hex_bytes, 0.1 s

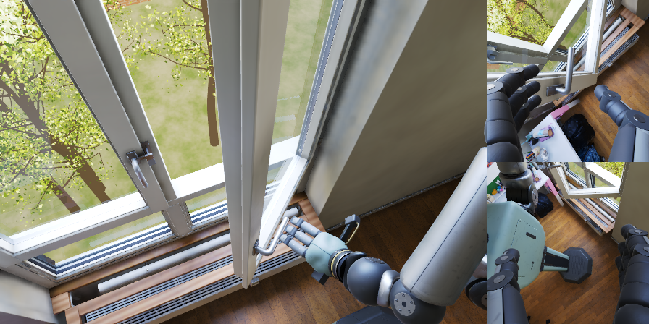R 843 520 324, -73 68 -4, 19 26 95, 126, tips 0 -75 145, 23 74 147, 0 74 147, -23 74 147. L 139 789 246, -31 78 54, 75 55 -37, 71, tips 0 45 145, 23 -44 147, 0 -44 147, -23 -44 147. Camera 2097, 0 87 50, 100 0 0

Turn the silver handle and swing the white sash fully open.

8008008008008008000008008008008008008008008008008008008008008008008008008005D9800800800800800800800800800800800800
